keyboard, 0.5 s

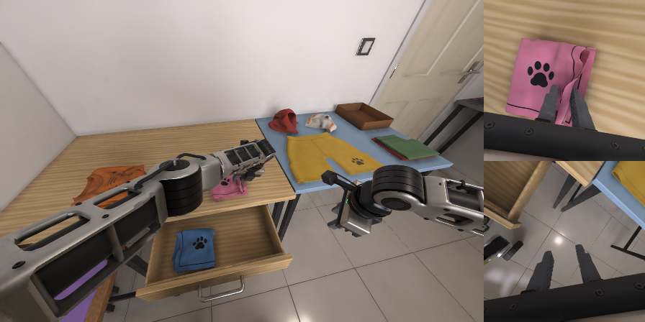R 258 416 227, 0 96 26, 51 -23 83, 36. L -16 497 444, -39 89 24, 91 34 22, 20. Base. Head 0 42. Camera 1329, 0 67 74, 100 0 0

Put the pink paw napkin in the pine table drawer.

L> d11 f1 w1 i4 e1 l5
